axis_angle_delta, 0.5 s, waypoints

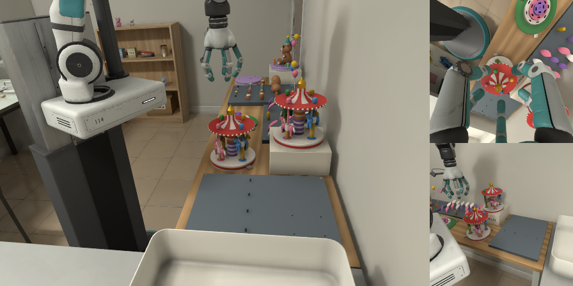R 302 347 270, 0 0 -100, 99 11 0, 70, tips 0 -43 146, 41 -13 147, 25 34 147, -25 34 147, -41 -13 146. Base. Camera 908 -453 533, -56 69 -46, 79 61 -7

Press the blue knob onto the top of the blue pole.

done
